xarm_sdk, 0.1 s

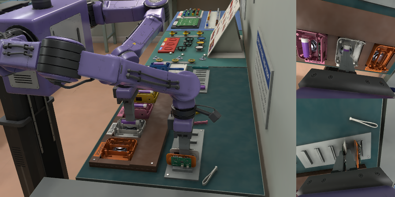R 551 -158 39, 0 0 -100, 9 -100 0, 10. L 337 -37 62, 0 0 -100, 9 -100 0, 0. Base. Camera 723 -953 618, -29 85 -44, 95 30 -6
right.set_servo_cartesian([551.2, -158.4, 38.8, 180.0, 0.1, 5.1])
right.set_gripper_position(91)
left.set_servo_cartesian([336.6, -36.6, 62.1, 179.8, -0.1, 4.9])
left.set_gripper_position(0)
base.move(0.0, 0.0, 0.0)

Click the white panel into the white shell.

right.set_servo_cartesian([551.4, -158.5, 38.6, 179.9, 0.0, 5.1])
right.set_gripper_position(0)
left.set_servo_cartesian([336.7, -36.7, 54.9, 179.9, -0.1, 4.9])
